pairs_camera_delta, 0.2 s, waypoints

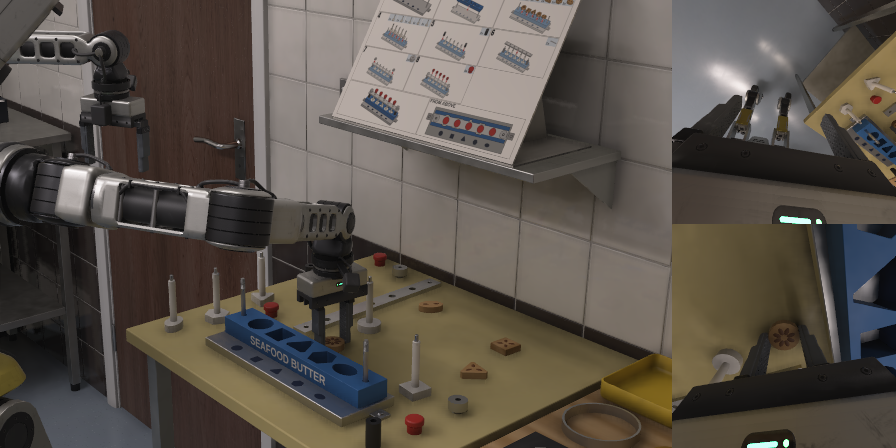R -6 191 1735, 0 95 32, -83 18 -53, 40. L -407 -116 1921, 0 95 32, 91 14 -40, 110. Base. Camera 757, 0 -95 -32

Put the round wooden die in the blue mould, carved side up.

R: position x=-2 y=-8 z=-2 rotation rx=-0.3 ry=+0.2 rz=+0.1 grip=-40
